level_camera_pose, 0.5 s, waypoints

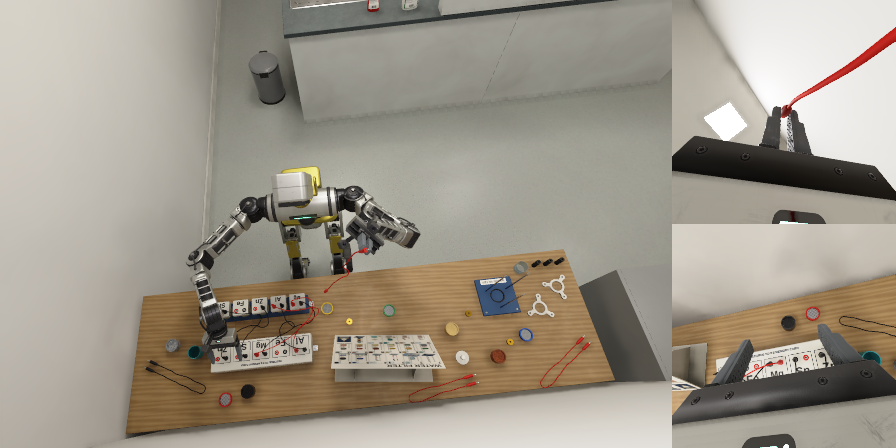R -476 1383 99, 6 77 -63, -100 0 -10, 90. L 31 897 340, -4 -72 -70, 72 46 -51, 10. Base. Camera 2467, -5 91 42, 100 5 0
R381846275506577437400500490090 L508724335496428430572546449010 B500500500

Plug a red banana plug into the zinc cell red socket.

R380845275506577437400500490090 L508724336496428430572546448000 B501500431
